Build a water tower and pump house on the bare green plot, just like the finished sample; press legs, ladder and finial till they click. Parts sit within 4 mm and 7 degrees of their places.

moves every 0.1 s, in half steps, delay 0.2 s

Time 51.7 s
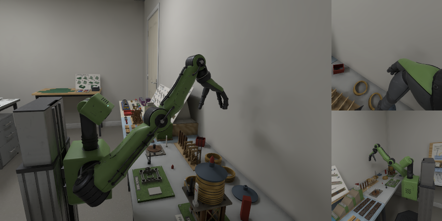C515 R555547454500600500596500526096t515488623i521606624m504606625r487607622e492553419

hold
E494510
E479531
E464553
E459561
E469546
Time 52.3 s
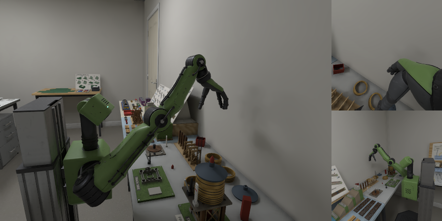C515 R555547454500600500596500526096t515488623i521606624m504606625r487607622e492553419

hold
hold
hold
hold
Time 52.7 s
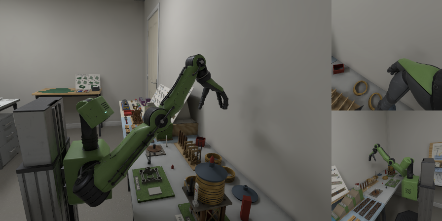C515 R555547454500600500596500526096t515488623i521606624m504606625r487607622e492553419

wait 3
Rr500499500
Ri501500500m501500500r500482501
Ri502500500r501452490
Ri502500500m502500500r502439461
Rr502459450
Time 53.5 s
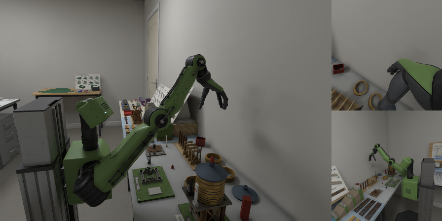C515 R555547454500600500596500526096t515488623i522605624m505606625r488582621e492553419

Rr502485464
Rr501498482
Rr500500492
hold
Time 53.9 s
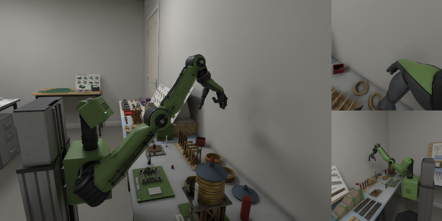C515 R555547454500600500596500526096t515488623i523606624m506606625r490540569e492553419

R500496500
R500490500e500490500
R500482500e504484502
R500474500e504476502
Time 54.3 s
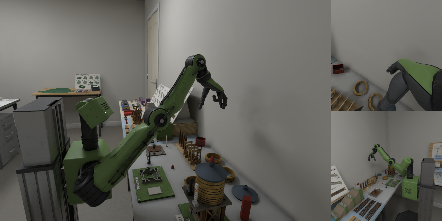C515 R554546454500600500596500526096t515488623i523606624m506606625r490540566e492552419

R500466500e500466500
R500458500e498458500
R500452502e494450499
R500448502e488442497
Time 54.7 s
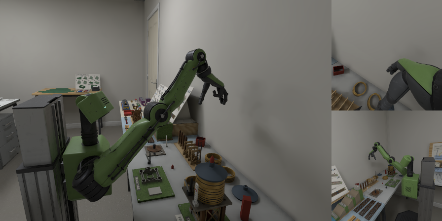C515 R555538454500600500596500526096t515488623i523606624m506606625r490540566e492545419

R500444502e486440497
R500448500e492446497
R502450500e496452498
R502450502e498452498
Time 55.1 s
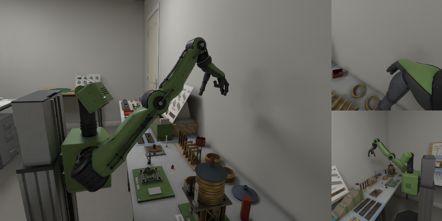C515 R554527454501600500597499526096t515488623i523606624m506606625r490540566e490533419

R502450502e498454500
R500452502e500456500
R502454500e500456500
R502454500e500454500
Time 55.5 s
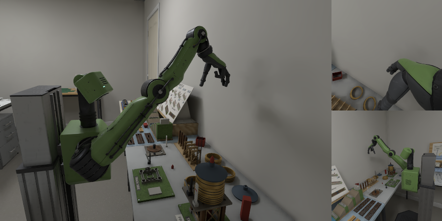C515 R554517454501600500597499526096t515488623i523606624m506606625r490540566e490523419

R502452500e498454500
R500450502e498454500
R500450502e498452500
R502450502e498454500
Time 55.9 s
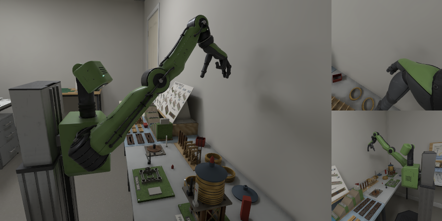C515 R555508454501600500597499526096t515488623i523606624m506606625r490540566e490513419

R502450502e498454500
R502452500e498454500
R500452500e498454500
R500452502e500454500
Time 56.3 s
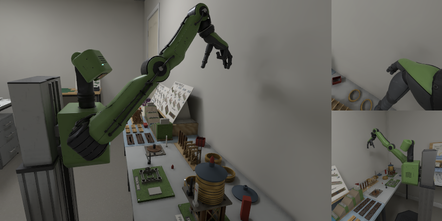C515 R555498454501600500597499526096t515488623i523606624m506606625r490540566e490503419

R502454502e500456500
R502452502e498454500
R502452500e500454500
R500452500e500454500
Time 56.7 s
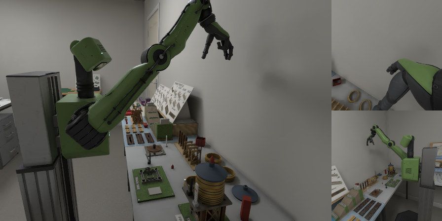C515 R555488454501600500597499526096t515488623i523606624m506606625r490540566e490493419

R500450500e498454500
R502452502e500454500
R502450502e498454500
R502452502e498454500
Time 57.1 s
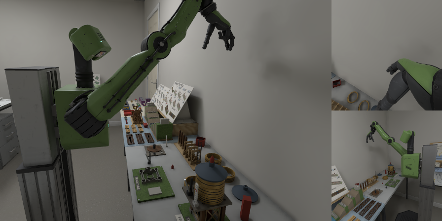C515 R555477454501600500597499526096t515488623i523606624m506606625r490540566e490483419

R500452500e500456500
R500458500e506462501
R502464502e516472505
R502474502e512480503
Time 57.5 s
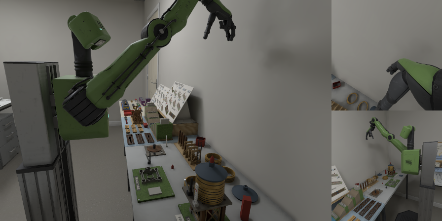C515 R554467454501600500597499526096t515488623i523606624m506606625r490540566e490474419

R500482500e504484502
R498490500e498490500
Re498496500
hold
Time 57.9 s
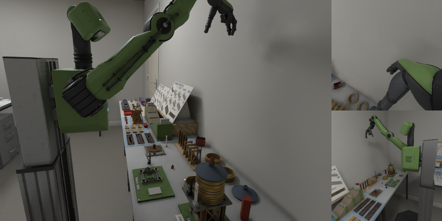C515 R555464454500600500596500526096t515488623i523606624m506606625r490540566e492470419

hold
R510506481498500502500t500502501i500496501m500498500
R523516458497498506500t500510501i500486501m500489500
R535526435495496508500t500511501i500486501m500488500
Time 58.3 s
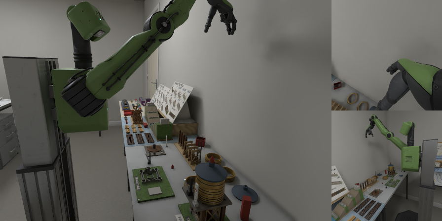C515 R556465452499600499596501527096t515489624i523602625m506605625r490540566e492470418

R543536420495496510500t500513501i501491500m500488500
R547540412493496513500t500505500m500495500
R547542410493494511500t500504500m500496500
R540540408495494508500t500510500i499495500m500495500r500500499
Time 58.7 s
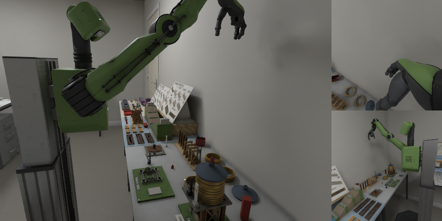C515 R564472437492600495595509529073t515502625i524590626m506592625r490540566e499473411

R540544408495494508500t500502500i500499500m500498500r500499500
R540548406495494508500t500510500i500495500m500495500r500500499
R534548407495494508500t500496500i500502500m500501500r501500500
R530548405497496508500r501500500
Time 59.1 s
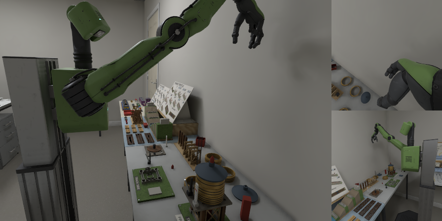C515 R572481417486599491593516533064t515509625i524587626m506588625r490540566e505478400

R526548407497496508500r500500501
R523548412497496506500
R520544422494496504500
R515534441
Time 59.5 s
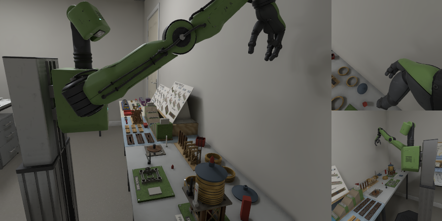C515 R578491397480597488591523535069t515504625i524589626m506589625r490540566e509482389

R509522461496498500500
R502510480498498500500
hold
hold
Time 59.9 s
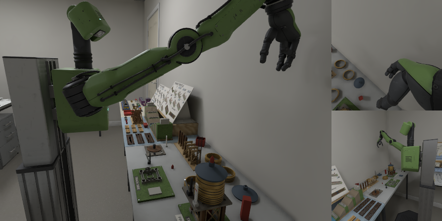C515 R580497388480597486590524537070t515504625i524589626m506589625r490540566e512487385

hold
hold
hold
B499500498
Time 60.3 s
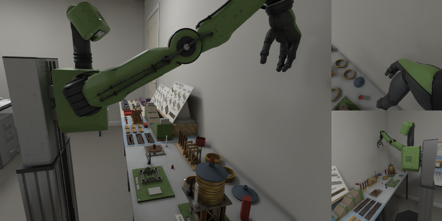C515 R580497388480597486590524537070t515504625i524589626m506589625r490540566e512487385

B497500492
B495500482
B492500472
R498498496 B488500463
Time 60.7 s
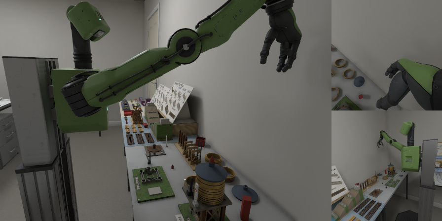C515 R578497382479597486591525534070t515504625i524589626m506589625r490540566e510487382

R497498496 B485501454
R495498497 B483501446
B481501440
B479501435
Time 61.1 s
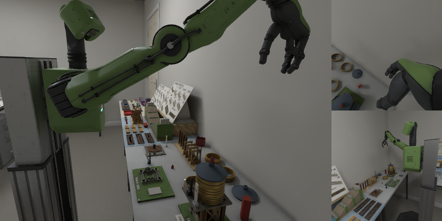C515 R566497360478597489594524522070t515504625i524589626m506589625r490540566e498487368

R498498501 B477502428
R497498499 B476502424
B475502421
B474502420
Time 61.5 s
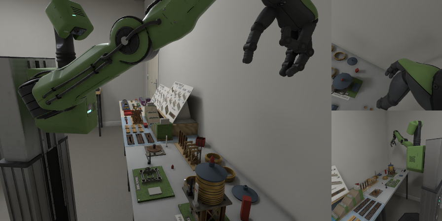C515 R540497327476597494597525502070t515504625i524589626m506589625r490540566e475487348

B473502417
B473502418
B474502419
B475502421
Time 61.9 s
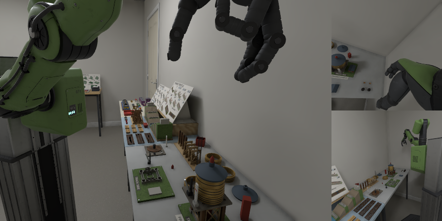C515 R502497296475597500595525479070t515504625i524589626m506589625r490540566e444487333

B476502424
B477502428
B478502433
B480501440
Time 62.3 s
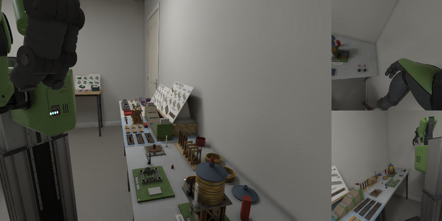C515 R460497276476597506587524458070t515504625i524589626m506589625r490540566e412487325

B483501448
R505500503 B486501455
B488501462
B491501471
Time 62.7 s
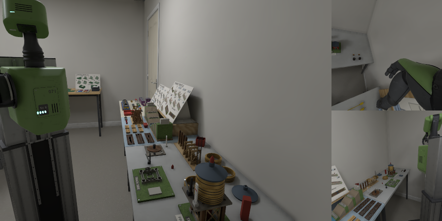C515 R428497269477597509579524444070t515504625i524589626m506589625r490540566e389487325

R502500501 B494501480
R504500500 B497501490
R508502501 B499501498
B500501505
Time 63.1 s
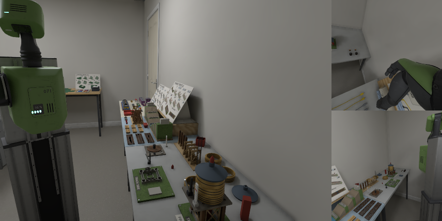C515 R416497267478597511576524439070t515504625i524589626m506589625r490540566e380487326

B500501510
B500501515
B500501520
R502500501 B500501526
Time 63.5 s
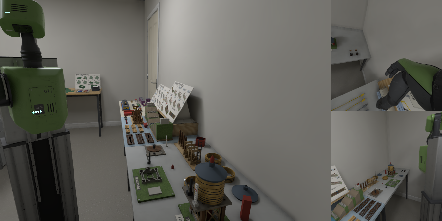C515 R420497269477597510577524441070t515504625i524589626m506589625r490540566e383487326

B500501531
B500501536
B500501540
R502498501 B500501544
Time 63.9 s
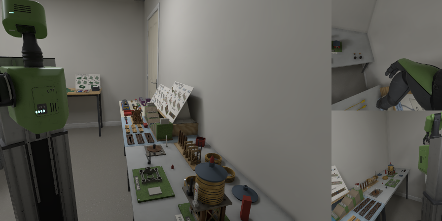C515 R435497275476597508582524448070t515504625i524589626m506589625r490540566e393487328

B500501548
B500501553
B499501557
R502500501 B499501561
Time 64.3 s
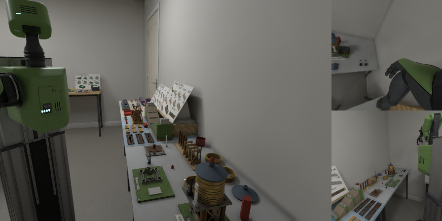C515 R457497286476597505589524460070t515504625i524589626m506589625r490540566e408486334

R500500503 B499501565
B500501568
B500501571
B500501574
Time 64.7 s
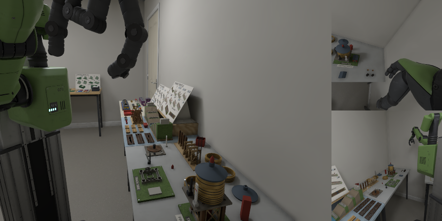C515 R487497310475597499595524480070t515504625i524589626m506589625r490540566e426487344

R501500502 B499501577
B499501579
B499501582
B499501583
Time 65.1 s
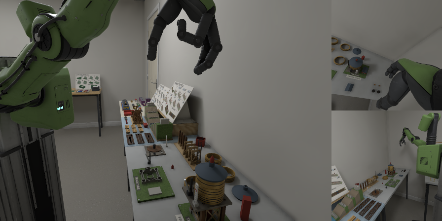C515 R510497337476597495597524500070t515504625i524589626m506589625r490540566e445487360

B499501585
B499501587
B499501588
B499501588
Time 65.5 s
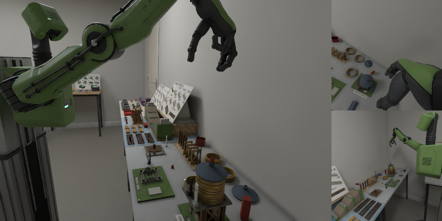C515 R530497377478597489594524524070t515504625i524589626m506589625r490540566e461487383

B499501588
B498501588
B498502589
B499502589
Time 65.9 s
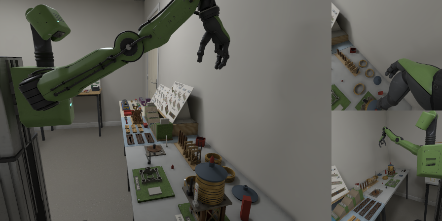C515 R539497422481597483585525547070t515504625i524589626m506589625r490540566e471487410

B499502588
B499502586
B499502586
B499502584
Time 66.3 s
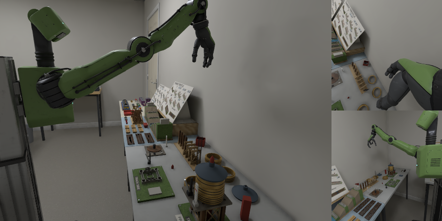C515 R535497473487597479567524570070t515504625i524589626m506589625r490540566e474487439

B499502581
B499502578
B499502577
B499502573
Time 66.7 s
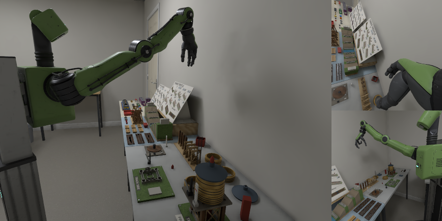C515 R521497513493597476549524584070t515504625i524589626m506589625r490540566e470487465

B499502571
B499502567
B500502564
B500502560
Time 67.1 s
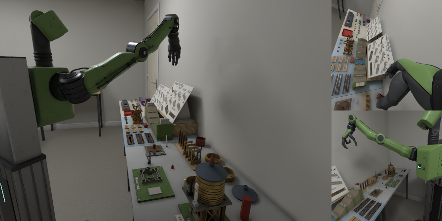C515 R504497540497597475533524591070t515504625i524589626m506589625r490540566e461487487

B499502555
R502498499 B499502551
B499502548
B499502543
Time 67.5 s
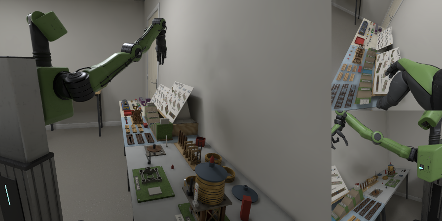C515 R485497562501597475517524595070t515504625i524589626m506589625r490540566e451487503

B498502538
R502500499 B498503534
B498503530
B498503525
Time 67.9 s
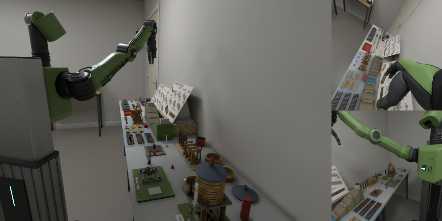C515 R469497576504597475506524597070t515504625i524589626m506589625r490540566e443487513

R500500500 B498503519
B498503514
R504500498 B499503509
hold
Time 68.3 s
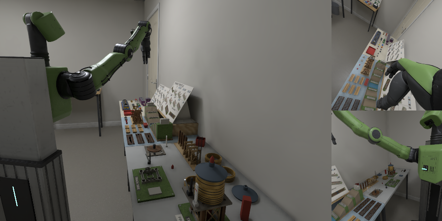C515 R460497582506597476499524597070t515504625i524589626m506589625r490540566e438487517

hold
hold
hold
hold
